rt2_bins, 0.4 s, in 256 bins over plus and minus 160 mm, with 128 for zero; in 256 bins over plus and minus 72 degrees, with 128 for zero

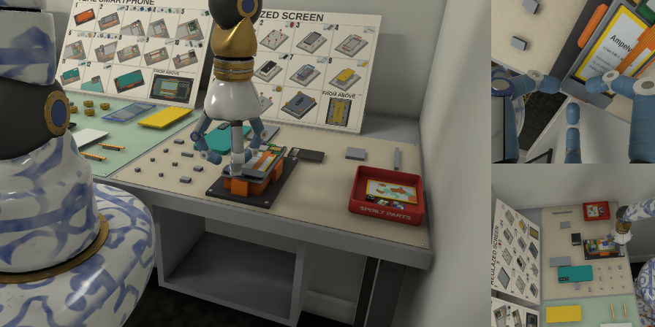R 333 -104 48, 1 1 -100, 20 -98 -1, 33, tips 0 -25 132, 21 12 132, -21 12 132. Base. Camera -152 -419 324, 78 46 -42, 52 -85 3

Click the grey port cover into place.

0 129 124 131 128 128 128 216 128 131 129 125 126 129 131 126 129 128 128 128
